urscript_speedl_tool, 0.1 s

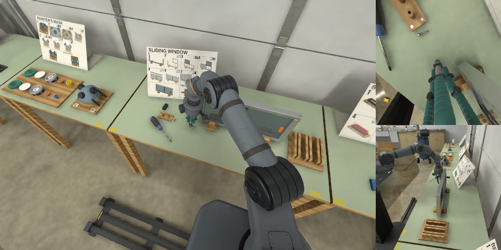R 17 839 605, -5 100 8, 14 -8 99, 22. Base. Camera 880, 0 82 57, 100 0 0

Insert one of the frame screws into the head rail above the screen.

speedl(in_tool([0.005, 0.006, 0.005, 0.05, -0.17, -0.05]), a=5)
rq_move(211)
set_base([0.000, 0.000, 0.00])
